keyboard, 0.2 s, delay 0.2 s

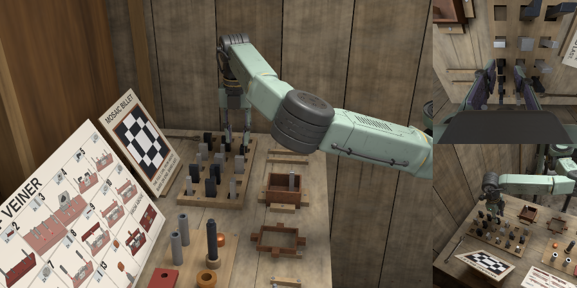R 34 570 1084, 1 100 0, -98 1 18, 36. Base. Camera 675, -2 48 88, 100 4 0

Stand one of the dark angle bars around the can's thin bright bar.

> a28 f1 w29
